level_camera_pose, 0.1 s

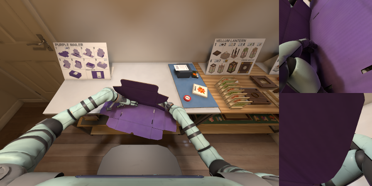R 92 564 367, -92 34 21, 22 0 98, 33, tips 14 16 104, 18 62 105, 3 62 105. L -89 614 333, 2 100 9, -100 2 -6, 81, tips 14 32 88, 17 -110 89, 4 -111 91. Base. Head 0 49. Camera 1411, 0 80 60, 100 0 0
R523641342408534521522500598033t500500500i500500500m500500500 L478654333502600509400502494081t500500500i500500500m500500500 B500500500 E500500

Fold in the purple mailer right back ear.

R524641341408534518520500598059t500481498i500509500m500508500 L478656333501600508400502495081t502496504m506506503
